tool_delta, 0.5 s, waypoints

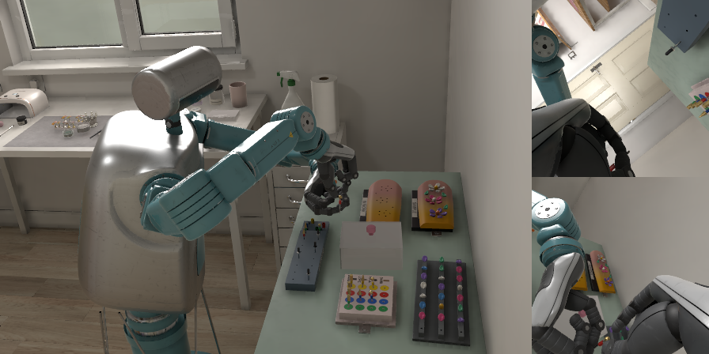R 100 642 1181, 5 100 3, 84 -6 55, 5, tips 15 33 124, 16 61 126, 6 44 74. L 100 690 1175, 54 11 -83, 84 0 54, 0, tips 18 -39 106, 20 -51 107, 7 -43 65. Base. Camera 879, -4 45 89, 100 9 0

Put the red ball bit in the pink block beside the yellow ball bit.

R499500524500500500495t500506500i500495500m500500500 L501501500500500500501t500498499i499502498m500500500 B500500500
